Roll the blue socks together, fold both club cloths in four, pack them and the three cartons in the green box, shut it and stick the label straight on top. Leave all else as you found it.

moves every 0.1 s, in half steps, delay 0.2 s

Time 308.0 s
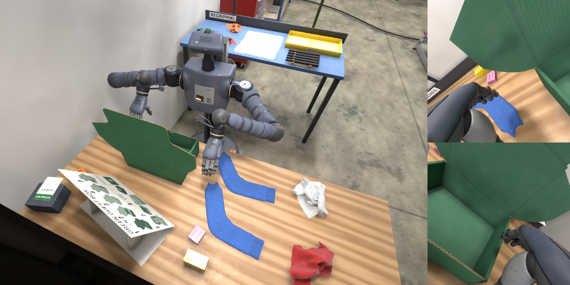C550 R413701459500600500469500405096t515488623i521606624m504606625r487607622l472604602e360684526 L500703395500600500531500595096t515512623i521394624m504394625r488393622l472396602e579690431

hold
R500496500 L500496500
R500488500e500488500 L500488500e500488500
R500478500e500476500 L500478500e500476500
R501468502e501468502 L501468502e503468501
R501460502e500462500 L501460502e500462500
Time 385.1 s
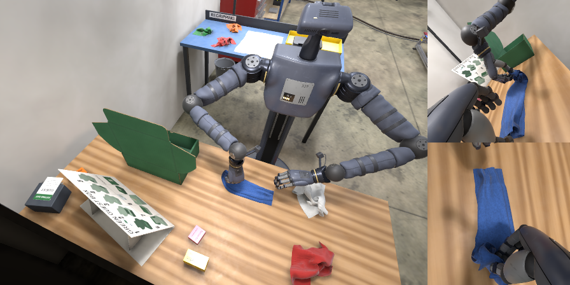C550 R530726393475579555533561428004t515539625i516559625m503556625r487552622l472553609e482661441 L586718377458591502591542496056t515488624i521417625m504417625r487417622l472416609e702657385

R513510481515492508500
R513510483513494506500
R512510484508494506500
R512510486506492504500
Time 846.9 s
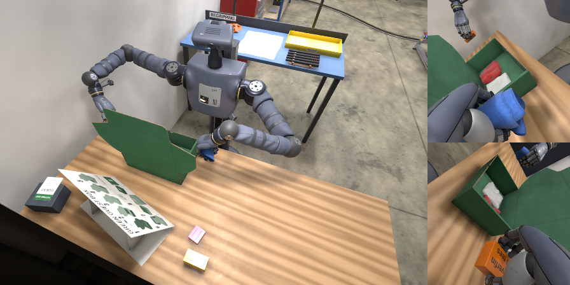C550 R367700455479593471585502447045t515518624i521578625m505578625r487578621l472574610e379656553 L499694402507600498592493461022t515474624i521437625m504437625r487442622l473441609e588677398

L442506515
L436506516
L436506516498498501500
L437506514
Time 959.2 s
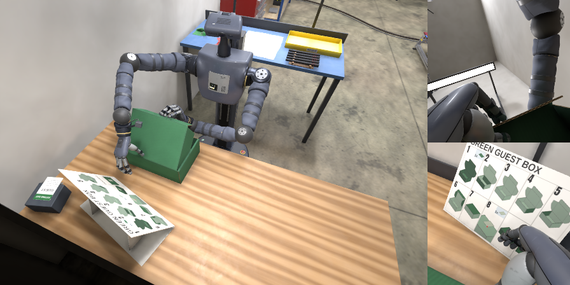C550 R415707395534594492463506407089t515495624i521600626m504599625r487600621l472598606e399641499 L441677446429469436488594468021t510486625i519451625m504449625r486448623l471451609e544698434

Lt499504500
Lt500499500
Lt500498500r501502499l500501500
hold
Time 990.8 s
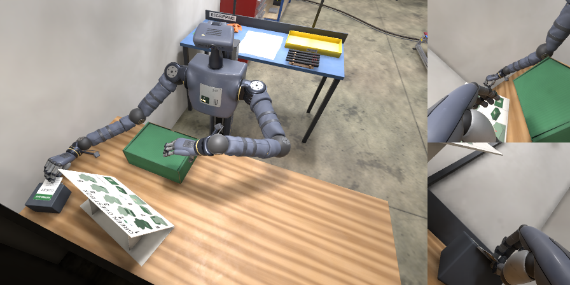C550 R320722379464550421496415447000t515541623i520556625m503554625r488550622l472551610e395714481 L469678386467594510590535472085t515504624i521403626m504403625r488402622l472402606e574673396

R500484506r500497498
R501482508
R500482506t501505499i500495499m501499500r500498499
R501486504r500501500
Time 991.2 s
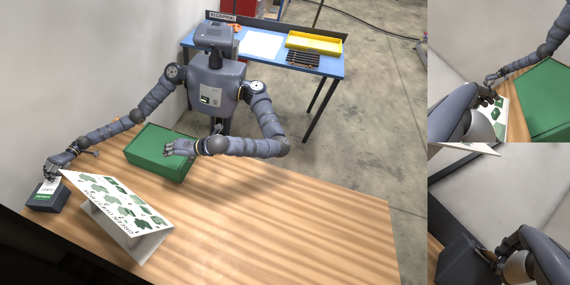C550 R320719380464550421497415447000t515542623i520554625m504552624r488548621l472551610e394715483 L469678386467594510590535472085t515504624i521403626m504403625r488402622l472402606e574673396

R501486504
R500484506t500505498i500496498
R500482506t500507498i500495498m500497499l500498500
R502484506e499502504
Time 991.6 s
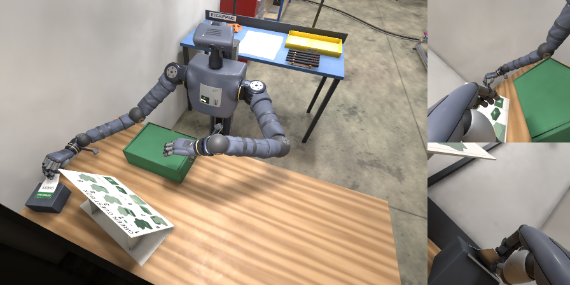C550 R320716381464550421496415447000t516541624i521553625m505552625r488549621l472551610e393715486 L469678386467594510590535472085t515504624i521403626m504403625r488402622l472402606e574673396

R501488504e501502502
R501492504
hold
hold
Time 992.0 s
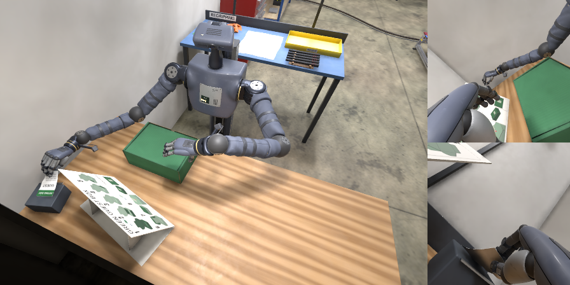C550 R320713382464550421496415447000t516541624i521553625m504552625r488549621l472549610e393715487 L469678386467594510590535472085t515504624i521403626m504403625r488402622l472402606e574673396

hold
R500492500
R501482502
R500472506
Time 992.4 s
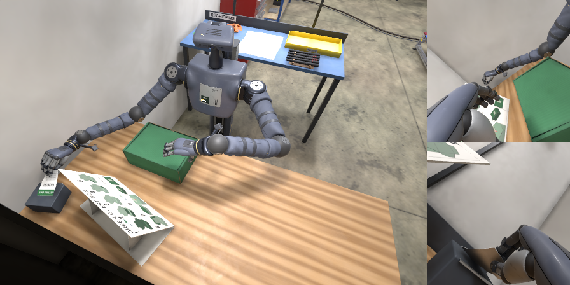C550 R320712382464550421496415447000t516541624i521554625m504552625r488549621l472549610e392715487 L469678386467594510590535472085t515504624i521403626m504403625r488402622l472402606e574673396

R501466508
R501464510500498500500
R502464512502498499500
R500466515501498497500
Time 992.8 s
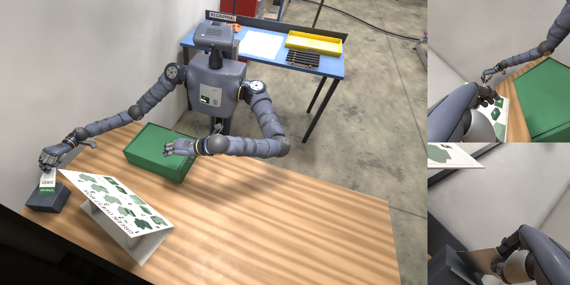C550 R320707383464550421496415447000t516541624i521554625m504552625r488549621l472549610e390714490 L469678386467594510590535472085t515504624i521403626m504403625r488402622l472402606e574673396

R499466517501498497500
R500468519503496497500
R502468518503496497500
R500474515503498497500
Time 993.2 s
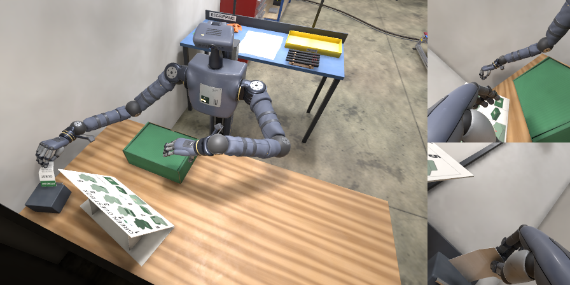C550 R320698387466552422496416446000t516542624i521554625m504552625r488549621l472549610e385710497 L469678386467594510590535472085t515504624i521403626m504403625r488402622l472402606e574673396

R501482510501498497500
hold
hold
hold
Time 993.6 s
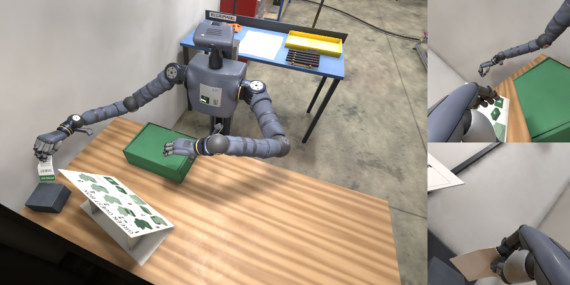C550 R320694390469554422496417444000t516542624i521554625m504552625r488549621l472549610e382707500 L469678386467594510590535472085t515504624i521403626m504403625r488402622l472402606e574673396

B497500500
B486500500
Rm500496498 B471500500
R503492510 B458500500
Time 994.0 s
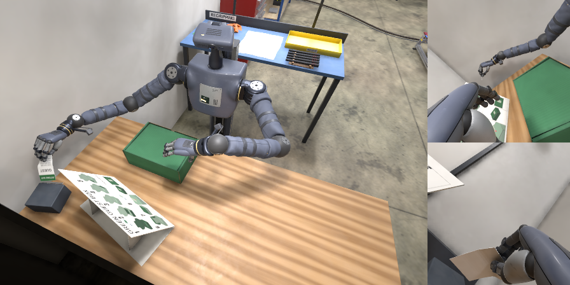C550 R321694390469554422495417444000t516542624i521554625m504552625r488549621l472549610e383707503 L469679387467594510590535472085t515504624i521403626m504403625r488402622l472402606e575673398

B449500500
B444500500
B443500500
B448500501
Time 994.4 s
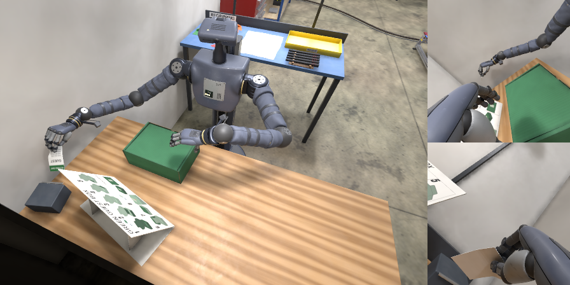C550 R328693409469554422496417445000t516541624i521554625m504552625r488549621l472549610e391707523 L477678406467594510590535472085t515504624i521403626m504403625r488402622l472402606e582673418

B456500501
B468500500
B483500500
hold
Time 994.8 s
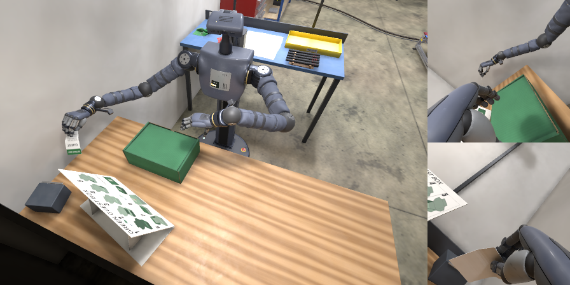C550 R336693430469554421496417445000t516541624i521554625m504552625r488549621l472549610e398708541 L485678426467594510590535472085t515504624i521403626m504403625r488402622l472402606e589673436

hold
hold
hold
R501496504500500500500
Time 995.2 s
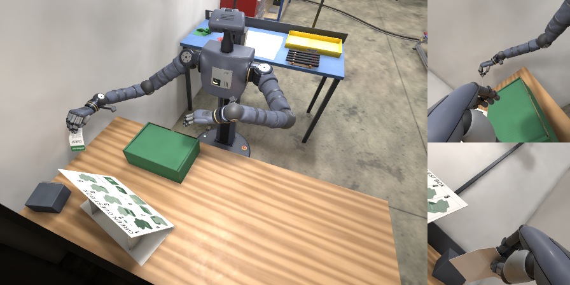C550 R336694431469554422496417444000t516541624i521554625m504552625r488549621l472549610e398708542 L485679427467594510590535473085t515504624i521403626m504403625r488402622l472402606e590673437

hold
hold
R500500500
hold
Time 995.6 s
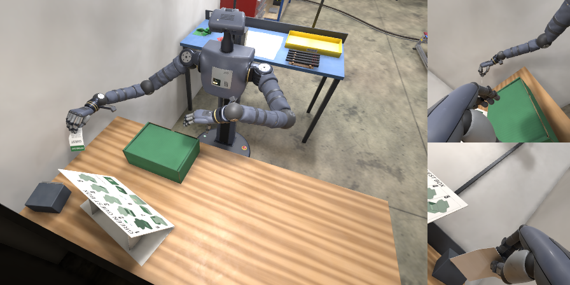C550 R336694431469554422496417444000t516541624i521554625m504552625r488549621l472549610e398707542 L485678428467594510590535473085t515504624i521403626m504403625r488402622l472402606e590673437

hold
R511496501494502502500
R521494500488504502500
R532490502482506502500
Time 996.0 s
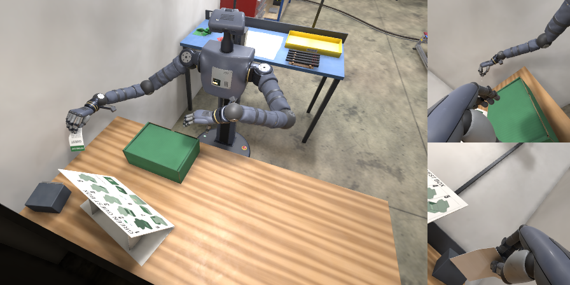C550 R336693431469554422496417445000t516541624i521554625m504552625r488549621l472549610e399708542 L485678428467594510590535473085t515504624i521403626m504403625r488402622l472402606e590673437

R541486504476506504500
R543486503474508504500
R543486503474508504500t499509497i500494498m500495498
R549484503474508504500t499510496
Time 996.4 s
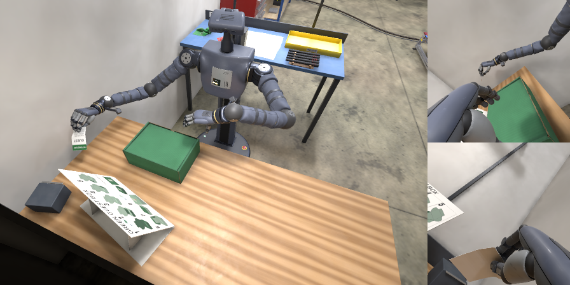C550 R344691432464540416495409458000t516541624i521554625m504552625r488549621l472549610e405718543 L485678428467594510590535473085t515504624i521403626m504403625r488402622l472402606e590673437

R553484502476510504500t499511496i500493498
R555486501487510504500
R559486500499508503500
R567484499505506503500i499493497e395414605
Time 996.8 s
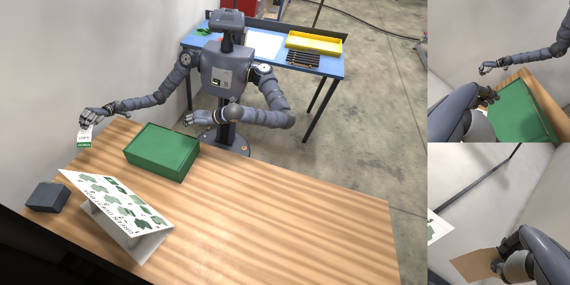C550 R353687432458525413496403474000t515542624i522553625m504552625r488549621l472549610e416727540 L485678428467594510590535473085t515504624i521403626m504403625r488402622l472402606e590673437

R575496503511506501500e415406574
R578500500515506500500e443424537
R579496498517508501500e463444514
R579496498516508499500e478464497
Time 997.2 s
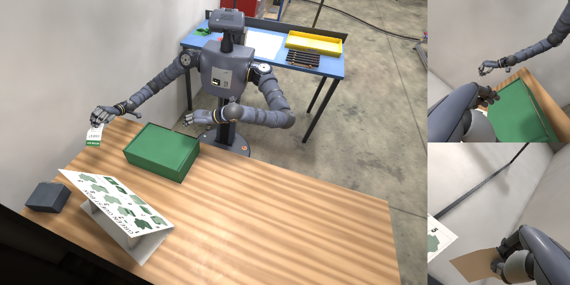C550 R370685432452528417496405471000t515542624i521553625m504552625r488549621l472549610e398710558 L485678428467594510590534472085t515504624i521403626m504403625r488402622l472402606e590673437

R578494500515508500500e488478483
R580492499515508501500
R579492498517508501500
R581494497515508501500
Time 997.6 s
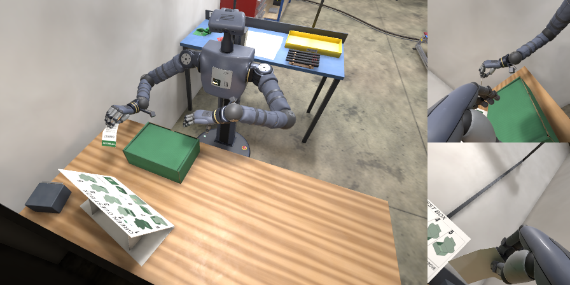C550 R387684432447537424493409460000t515542624i521553625m504552625r488549621l472549610e395705555 L485678428467594510590535473085t515504624i521403626m504403625r488402622l472402606e590673437

R581494497515506501500
R579496498515506500500e518514444
R579502498513506500500t500511496m501494497e525518440
R579506498511506501500e532524437
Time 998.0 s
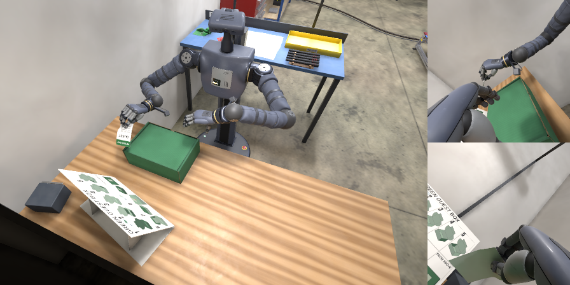C550 R405683432442545432492414450000t515542624i521553625m504552625r488549621l472549610e398708544 L485678428467594510590535473085t515504624i521403626m504403625r488402622l472402606e590673437

R578508496511506501500e539526437
R578508496511506501500e544524435
R578512496511506501500e548522434
R571510498509504501500
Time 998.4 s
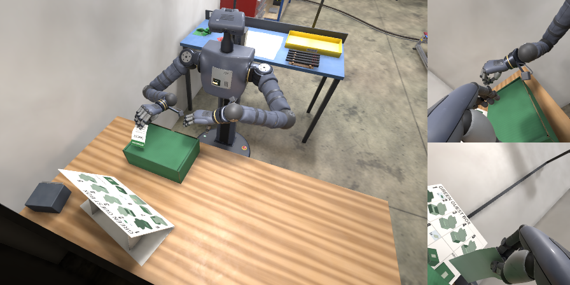C550 R422685432439551439489419443000t515541624i521553625m505551625r488549621l472549610e407714530 L485678428467594510590535473085t515504624i521403626m504403625r488402622l472402606e590673437

R556506497506504500500
R535502499504502499500
R515502500
R502502499502500499500
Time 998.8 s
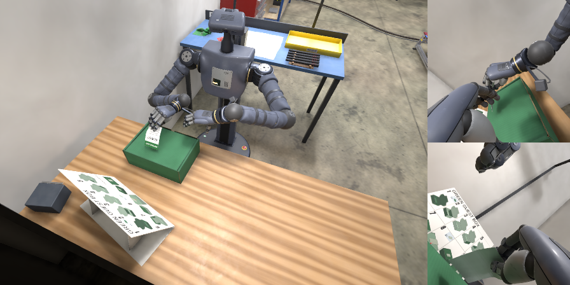C550 R436687431437554444488422439000t515541624i521553625m505551625r488549621l472549610e415717520 L485678428467594510590535473085t515504624i521403626m504403625r488402622l472402606e590673437

hold
R500500500
R499504498
R496516495
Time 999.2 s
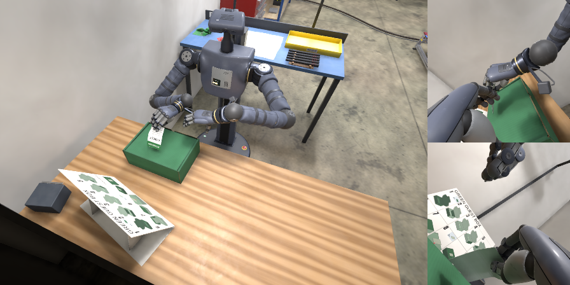C550 R437687431437555445487423438000t515541624i521553625m505551625r488549621l472549610e416717519 L485678428467594510590535473085t515504624i521403626m504403625r488402622l472402606e590673437

R494524494
R494524496
R498520501
R502518508
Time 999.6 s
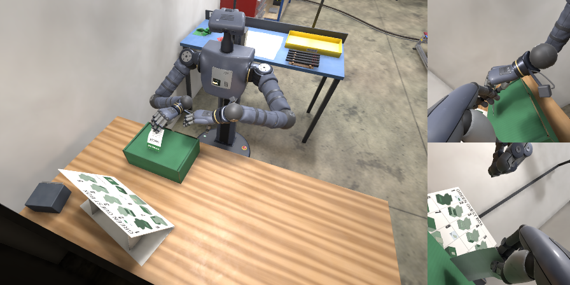C550 R436691430437555445487423438000t515541624i521553625m505551625r488549621l472549610e416719521 L485678428467594510590535473085t515504624i521403626m504403625r488402622l472402606e590673437

R506518513
R507518517e494504514
R507520517
R506522517
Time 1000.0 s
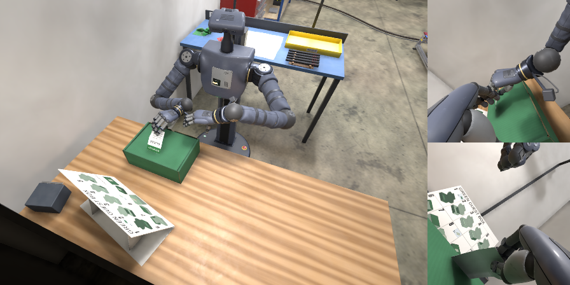C550 R437695432437555445487423438000t515541624i521553625m505551625r488549621l472549610e415720524 L485678428467594510590535473085t515504624i521403626m504403625r488402622l472402606e590673437

R506524517
R507528515
R506522511
R502512506
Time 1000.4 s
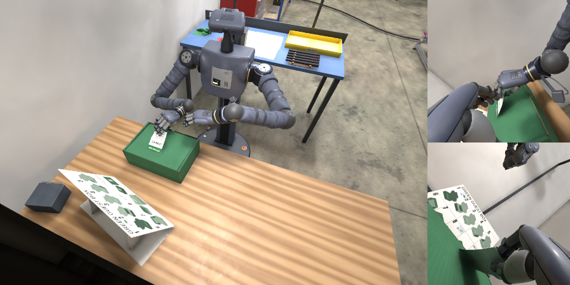C550 R438700436437555445487423438000t515541624i521553625m505551625r488549621l472549610e415722529 L485678428467594510590535473085t515504624i521403626m504403625r488402622l472402606e590673437

hold
hold
Rt501511496
Lt514492502i501493498m500497500
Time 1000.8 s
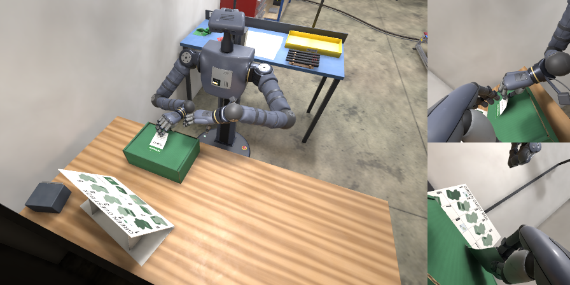C550 R439703437437555445487423438000t515541624i521553625m505551625r488549621l472549610e415723530 L485678428467594510590535473085t515504624i521403626m504403625r488402622l472402606e590673437

Lt542469497i502477491m500483499r499492498l499498499
Lt557441481i504465482m500463492r498479494l496493496
Lt543421462i504466479m501455483r496462483l492486491
Lt503419453i504474479m501465482r496464480l490481485
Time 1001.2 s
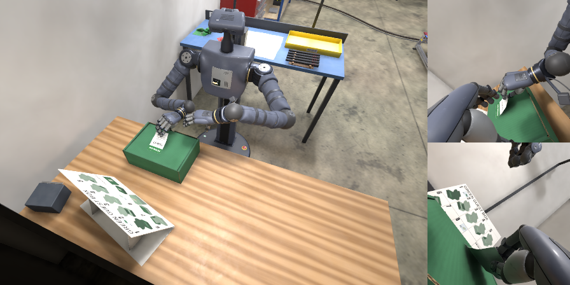C550 R439703437437555445487423438000t516541624i521553625m505551625r488549621l472549610e415723530 L485678428467594510590535473082t542488625i522389621m504393625r487398621l472401605e590673437

Lt483445465r497480487l492482484
Lm500490491r498490491
Lt490493497r499494494
L500502500t495498500m500496496l499498498
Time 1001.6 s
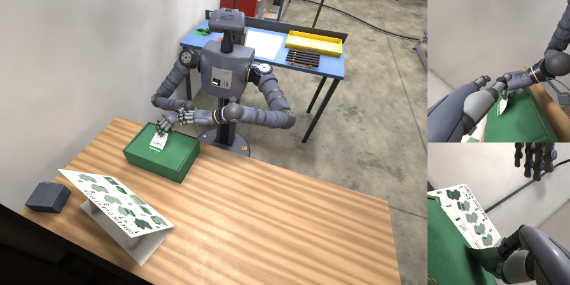C550 R439703437437555445487423438000t516541624i521553625m505551625r488549621l472549610e415723530 L485678428467594510590535473031t563400576i526358598m504351607r483361603l461380589e590673437

R501504502 L494512494
R501508504 L485524486
R501512504 L474538477501502502500t500499499l500499498
R502516506 L467550469501504502500
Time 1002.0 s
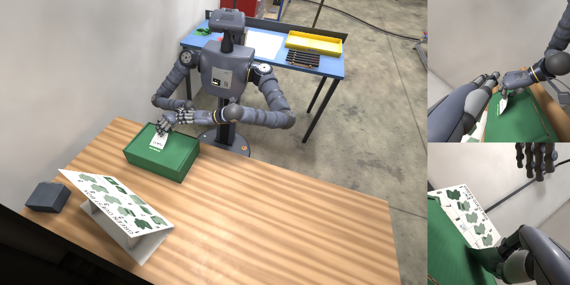C550 R439703437437555445487423438000t516541624i521553625m505551625r488549621l472549610e416723530 L484680427467594510590535473030t555397575i527357597m504346602r482355597l460377585e588675437

R502518506 L464556465499504503500
R501516504 L464556465499502503500l500499499
R501510502 L466558467499502503500t501500500
R501504502 L464556467499502503500
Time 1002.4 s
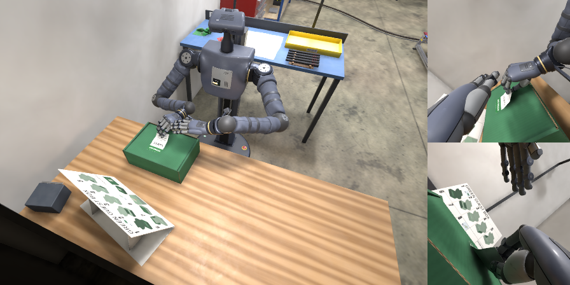C550 R439706438437555445487423438000t516541624i521553625m505551625r488549621l472549610e416724532 L478689421466593511589536470029t556396574i527357597m504346602r482355597l460378586e582679437

L460556473501502502500l499498498e454514502
L457556483t497499500
L453552496498500501500
L447548511t500500501
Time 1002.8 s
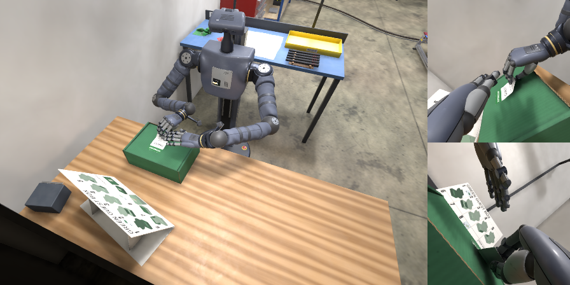C550 R439708438437555445487423438000t516541624i521553625m505551625r488549621l472549610e416725533 L470702414465593512587537469030t557396574i527357597m504346602r482355597l460377585e572684437

L449548518
L454552519
L470548512
R500500500 L489538504
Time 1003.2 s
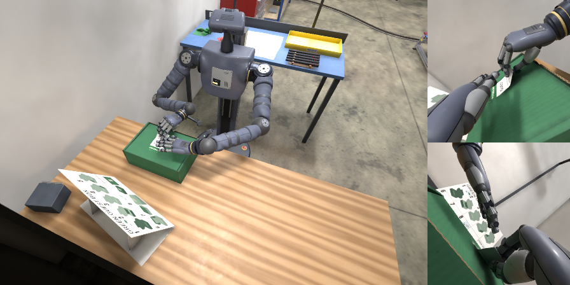C550 R439708438437555445487423438000t516541624i521553625m505551625r488549621l472549610e416725533 L457715416465593512587537469030t557397575i527357597m504346602r482355597l460377585e560690440

L498528501t499499500
L500518500
L500514500
L500512500t501500500
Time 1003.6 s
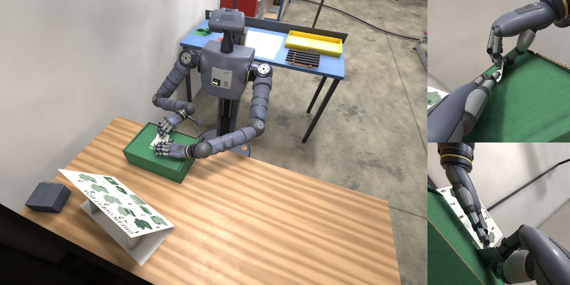C550 R439707438437555445487423438000t516541624i521553625m505551625r488549621l472549610e416725533 L455723416465593512587537469030t556396575i527357597m504346602r482355597l460377585e558693442

L500508500t500500499
Lt499500500
Lt497499500
Lt494498500
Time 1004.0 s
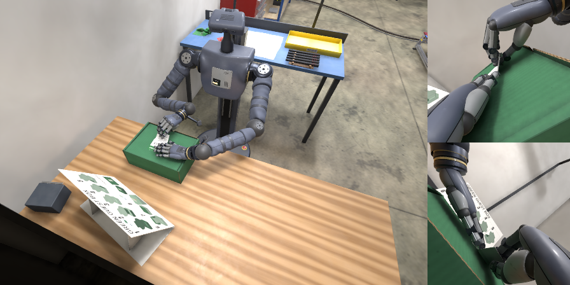C550 R439708438437555445487423438000t516541624i521553625m505551625r488549621l472549610e416725533 L454725416464593512587538469030t557397574i527356597m504346602r482355597l460377585e558694442

Lt498499500
L500502500499502498500t502501500
L502502499
L502504499499500496500
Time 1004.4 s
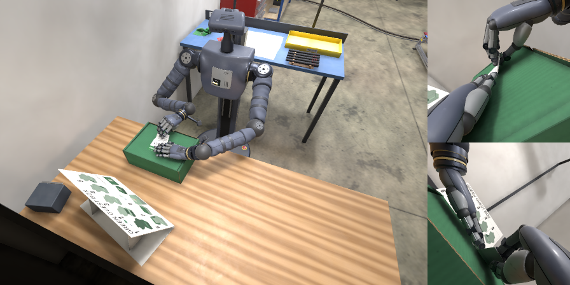C550 R439708438437555445487423438000t516541624i521553625m505551625r488549621l472549610e416725533 L454725416464593512587537469029t553395574i527356597m504346602r482355597l460377585e558694442

Rt501511496i499494498m500494496 L502506499m500499499
L500506500r500501501
L500506500m500500499
Li500502502m500501501
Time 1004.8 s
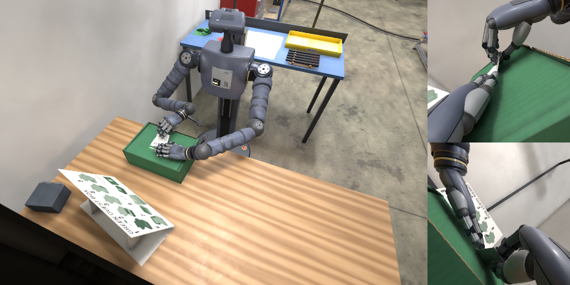C550 R439707438437555445487423438000t516541624i521553625m505551625r488549621l472549610e416725533 L455726416466593511588536468031t556396574i527356596m504345600r482354596l460377585e558694442

Lm500502502r500502502
Rt501509497i500495498m500495497 L500506500501500496500i500502503m500501501r500502502
Rt500503499i500498499m500498499 L502506499498500494500i500502503m500502502
Rt500499500i500501500m500501500r500501500l500501500 L502506499498500492500m500501500r500502502
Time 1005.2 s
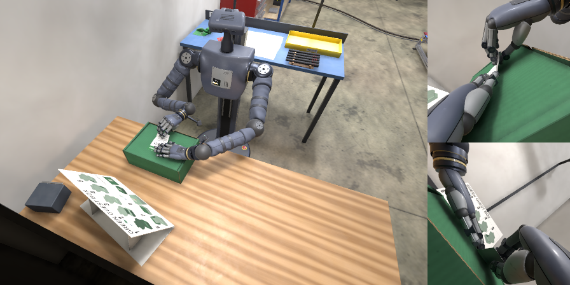C550 R439708438437555445487423438000t516541624i521553626m505551625r488549621l472549610e416725533 L455726416465593511587537468031t556396574i527356596m504346601r482355596l460377585e558694442

R500498500t500498500i500502500m500502500r500502500l500502500 L504508499497500490500i501501501m500502501r500502503
Rt500497500i500503500m500503500r500504500l500504500 L504510499496500489500m500501500r500502503
R500498500t500496500i500505500m500505500r500505500l500505500 Lm500502501
R501498504t499492500i500507500m500507500r500508500l500511500 Lm499500498
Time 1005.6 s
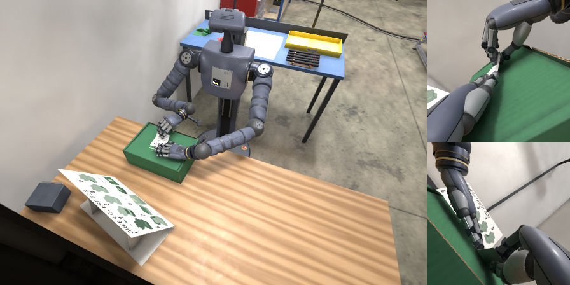C550 R439707438437555445487423438000t516540624i521554625m504553625r488550621l472551610e416725533 L455725416468594510588534468031t556396574i527355596m505346601r482355597l460377585e557693441

R504498511t499492500m500506500r500509501l500508500 Li500502502m499501499
R508498518t498492500i500503500 Li500503503m499499496
R511496526t497494500m500502501r500504501l500504500e496500508
R512496530 Li500503503m499499496
